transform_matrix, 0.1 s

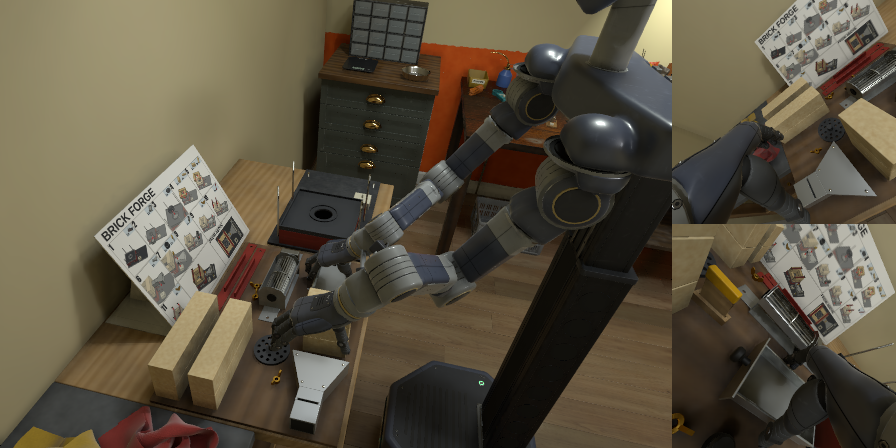R 479 46 33, 0 -21 -98, 100 0 0, 96, tips 15 -10 124, 24 103 125, 6 104 126, -10 40 66, -21 39 59. L 451 381 193, 0 0 -100, -100 0 0, 96, tips 15 12 123, 21 -106 124, 4 -106 125, -13 -107 122, -28 -104 102. Base. Camera 355 881 832, 12 -80 -59, -98 -21 8
right matrix: -0.004 1.000 -0.001 0.479 0.978 0.004 -0.210 0.046 -0.210 -0.002 -0.978 0.033; gripper: 0.096; thumb: 0.015 -0.010 0.124; index: 0.024 0.103 0.125; middle: 0.006 0.104 0.126; ring: -0.010 0.040 0.066; little: -0.021 0.039 0.059
left matrix: 0.000 -1.000 -0.002 0.451 -1.000 0.000 0.000 0.381 0.000 0.002 -1.000 0.193; gripper: 0.096; thumb: 0.015 0.012 0.123; index: 0.021 -0.106 0.124; middle: 0.004 -0.106 0.125; ring: -0.013 -0.107 0.122; little: -0.028 -0.104 0.102
base: 0.000 0.000 0.000

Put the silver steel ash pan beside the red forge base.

right matrix: -0.005 1.000 0.001 0.480 0.978 0.005 -0.208 0.046 -0.208 0.000 -0.978 0.032; index: 0.024 0.104 0.125; ring: -0.010 0.040 0.065
left matrix: 0.000 -1.000 -0.002 0.451 -1.000 0.000 0.001 0.381 -0.001 0.002 -1.000 0.193
